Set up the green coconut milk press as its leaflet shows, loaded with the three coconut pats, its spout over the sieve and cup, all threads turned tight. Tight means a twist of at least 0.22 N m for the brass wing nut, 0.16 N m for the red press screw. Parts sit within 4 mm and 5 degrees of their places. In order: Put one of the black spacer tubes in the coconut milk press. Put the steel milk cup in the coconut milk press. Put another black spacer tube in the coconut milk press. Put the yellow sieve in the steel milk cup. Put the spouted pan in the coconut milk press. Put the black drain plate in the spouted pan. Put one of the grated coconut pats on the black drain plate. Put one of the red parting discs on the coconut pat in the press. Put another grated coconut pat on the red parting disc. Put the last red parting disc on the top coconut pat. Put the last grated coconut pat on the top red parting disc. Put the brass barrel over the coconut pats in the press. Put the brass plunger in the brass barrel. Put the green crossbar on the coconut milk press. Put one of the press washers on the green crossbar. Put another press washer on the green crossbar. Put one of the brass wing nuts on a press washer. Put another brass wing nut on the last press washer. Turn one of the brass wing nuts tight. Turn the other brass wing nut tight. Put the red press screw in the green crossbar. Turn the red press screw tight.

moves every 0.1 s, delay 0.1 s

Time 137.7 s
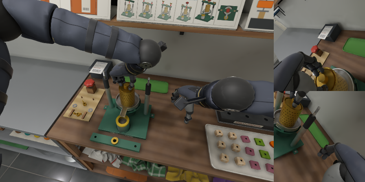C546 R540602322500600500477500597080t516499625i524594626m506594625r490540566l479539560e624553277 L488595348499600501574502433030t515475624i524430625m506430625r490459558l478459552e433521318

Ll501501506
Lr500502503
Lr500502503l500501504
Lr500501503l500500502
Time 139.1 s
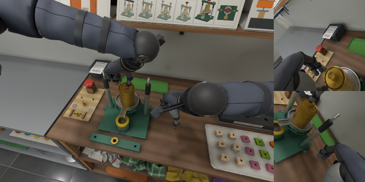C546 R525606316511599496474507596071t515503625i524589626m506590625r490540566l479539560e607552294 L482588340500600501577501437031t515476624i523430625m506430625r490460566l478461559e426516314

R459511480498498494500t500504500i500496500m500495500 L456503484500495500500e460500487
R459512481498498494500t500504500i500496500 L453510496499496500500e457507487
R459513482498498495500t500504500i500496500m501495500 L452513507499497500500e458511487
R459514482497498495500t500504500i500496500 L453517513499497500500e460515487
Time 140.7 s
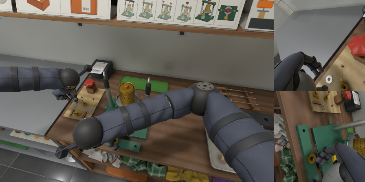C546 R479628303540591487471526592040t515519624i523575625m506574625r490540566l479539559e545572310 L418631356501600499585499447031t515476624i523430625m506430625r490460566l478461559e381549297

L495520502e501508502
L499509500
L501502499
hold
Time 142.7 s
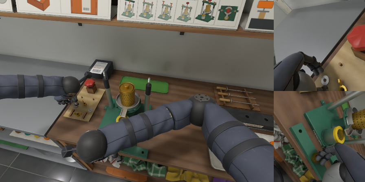C546 R485632295529593477505523597041t515519624i524575626m506575625r490540566l479539559e547581308 L417637356501600500585499447031t515476624i523430625m506430625r490460566l478461559e382552297

R499495508510509511500
R499499509511510512500i500501500
R499500509512510512500i501504500
R498500509512509511500
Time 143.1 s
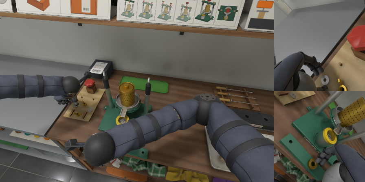C546 R484631300510599490516508598040t515519624i523573625m506575625r490540566l479539559e551582308 L417637356501600500585499447031t515476624i523430625m506430625r490460566l478461559e382552297

R498500508511508510500
R499500504507505506500
hold
R500500500
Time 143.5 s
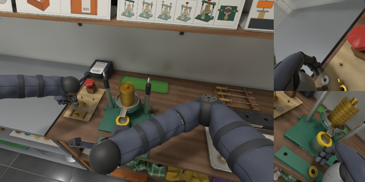C546 R483632302500600500523500597041t515519624i524575625m506575625r490540566l479539559e552583308 L417637356501600500585499447031t515476624i523430625m506430625r490460566l478461559e382552297

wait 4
R501500499
hold
hold
R500501500
hold
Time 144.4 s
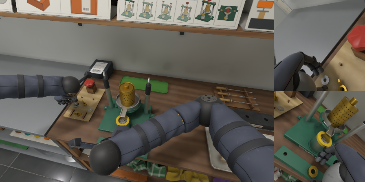C546 R483632302500600500523500597041t515519624i524575625m506575625r490540566l479539559e552583308 L417637356501600500585499447031t515476624i523430625m506430625r490460566l478461559e382552297

R500504500500501500500
R501510501500503500500
R502514501500503500500e502513495
R502515501e504520492
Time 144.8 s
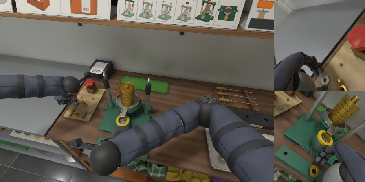C546 R484635302500600500525500597041t515519624i524575625m506575625r490540566l479539559e552586307 L417637356501600500585499447031t515476624i523430625m506430625r490460566l478461559e382552297

R501515500500501500500t500505500i500496500m500495500e504521491
R500513500e503517492
R500509500t500505500i500496500m500495500e502511495
Rt500505500i500496500m500495500
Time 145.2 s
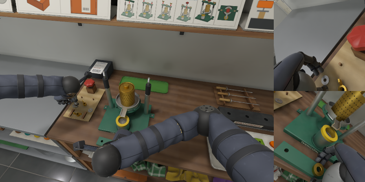C546 R484641303500600500527500596033t515523624i524571625m506571625r490540566l479539559e553593303 L417637356501600500585499447031t515476624i523430625m506430625r490460566l478461559e382552297

Rt500499500i500496500m500501500
Rt500499500i500499500m500501500
Rt501511497i499497499m500495498r500500498
Rt502522494i499491498m500489497r500500497l500500498
Rt503529490i498487496m499486495
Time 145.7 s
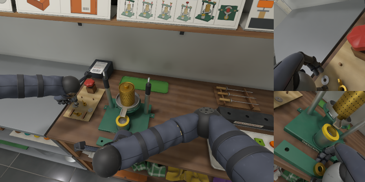C546 R484641302500600500527500596030t515524624i524569625m506570625r490540566l479539559e553593303 L417636356501600500585499447031t515476624i523430625m506430625r490460566l478461559e382552297

Rt502528491i498487496r500500497l501500497
Ri498487496m499486495r500500497
Rr500500497l501501497 Lt500501500i500498501m500501500
Ri499487497r500500497 Lt500509501i499489502m500508496
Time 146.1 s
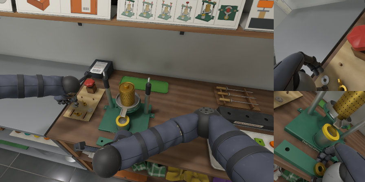C546 R484641302500600500526500596028t515526624i523569625m506569625r490540561l480539555e553593303 L417636356501600500585499447031t515476624i523430625m506430625r490460566l478461559e382552297

Lt499521502i496478502m499519479
Rr500500497l500500498 Lt500528500i496471499m500525460
Lt500527497i495476497m501516459
Li495487497m501505476
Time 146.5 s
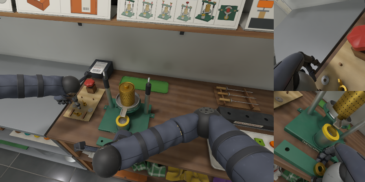C546 R484641302500600500527500596028t515525624i523569625m506569625r491540558l479540553e553593303 L417636356501600500585499447061t515504625i519399626m506456587r490460566l478461559e382552297

Rr499501499l500501499 Li496495498m500502491
Lm500501495
hold
R501494498r500501499l500501499 Lt500487501i500508501
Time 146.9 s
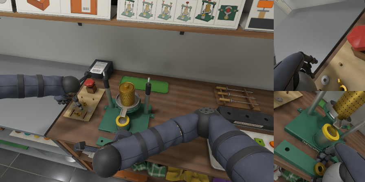C546 R484641302500600500527500596028t515525624i523569625m506569625r490540557l479541552e553593303 L417636356501600500585499447072t515512623i515394624m506457575r490460566l478461559e382552297

R502483496e498483508 Lt500484500i500512502
R504468497500499501500e497464515 Lt500485497i500512501
R506452499r500502499e499449519 Lt500490492i500513492
R507446505500499500500e501447516 Lt501488484i500512488
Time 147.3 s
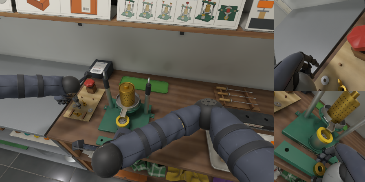C546 R486629301499600500526500597028t515525624i523569625m506569625r490542556l478541551e553580308 L417637356501600500585499447045t515493621i515411624m506457575r490460566l478461559e382552297

R505446513e505451512 Li501512483
R503448520500499499500e510446510 Lt501489490i501510489
R502448524e510435506 Lt500491496i501510494e501500500
R501449526500499500500e512430500 Lt500496499i500502500m500500499r500500499
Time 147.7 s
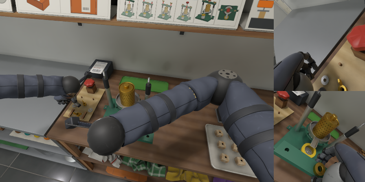C546 R487607309501600500524500597028t515526624i523569625m506569625r490543556l478541551e556555312 L417636356501600500585499447024t517480607i516426608m506457575r490460566l478461559e382551297

R501451528e514432494 Lt500499500i500503500r499500500
R501452530e512437489 Lt500499500i500502500r500500501
R501454532500499500500e511453488 Lr500500501
R501456534 Lt500497499i501506498r500500499
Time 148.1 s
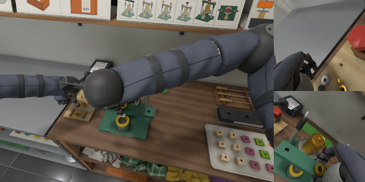C546 R487588322500600500523500597028t515525624i523569625m506569625r490543556l478541551e561531309 L417637356501600500585499447020t516478606i517429608m506457574r490460566l478460559e382551297

R501459537 Lt501491497i502511496m500500497r500500497l501500498
R502465541 Lt501500500i500499500m500500501r500499500l501500500
R503475544501499500500 Lt500502501r500500501
R503488540
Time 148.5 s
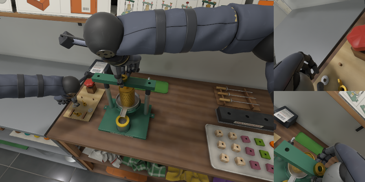C546 R488574340501600499522501598028t515525624i523569625m506569625r490543556l478541551e563526307 L417637356501600500585499447016t517475606i517432607m506457574r490460566l479460559e382551297

R503501529
R502507516
hold
R500499500
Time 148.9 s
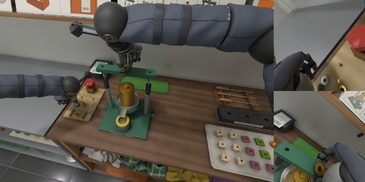C546 R489576348501600499522501598028t515526624i523569625m506569625r490543556l478541551e563528307 L417637356501600500585499447018t517477606i517430607m506457575r490460566l479461559e382551297

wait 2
R500497499
hold
R500496498
hold
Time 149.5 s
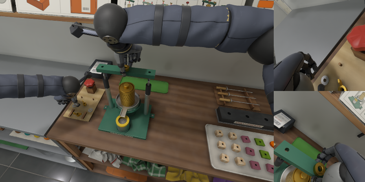C546 R489576348501600500522500598028t515526624i523569625m506569625r490543556l478541551e563528308 L417637356501600500585499447018t517477606i517430607m506457575r490460566l479461559e382551297

hold
R500497499
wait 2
R500499499501500501500
R500502499501500502500
